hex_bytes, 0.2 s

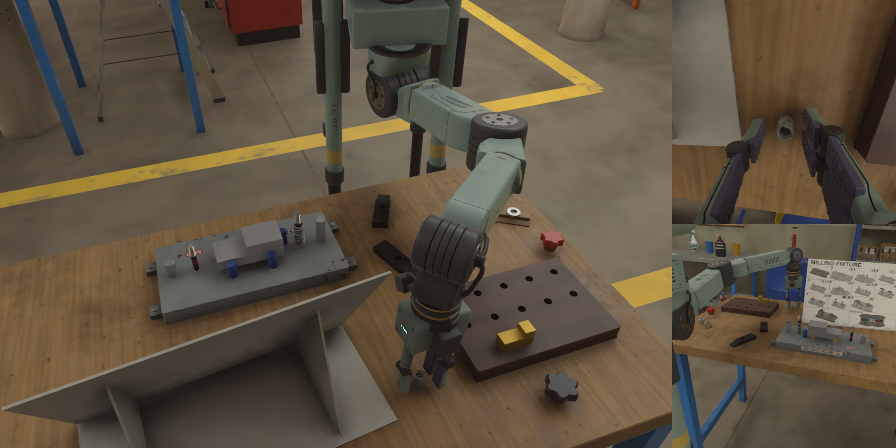R 107 699 480, -6 100 -3, 91 7 41, 40. Base. Camera 731, -2 65 76, 100 2 0

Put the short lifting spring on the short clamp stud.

800800807800800800EF7800800800
